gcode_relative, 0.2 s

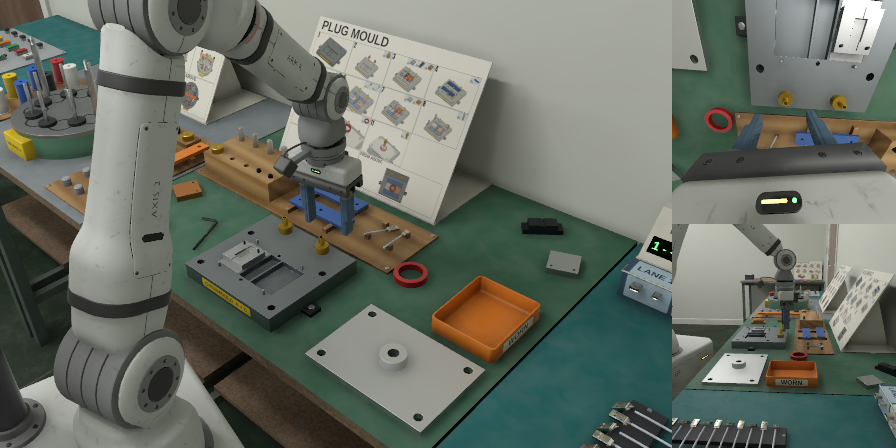R 464 206 83, 2 1 -100, -39 92 0, 63. Camera -23 -626 729, 43 71 -56, 84 -54 -4

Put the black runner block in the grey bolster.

G91 G1 X48.3 Y-21.7 Z0.5 A0.2 B-0.6 C4.0 S62.9
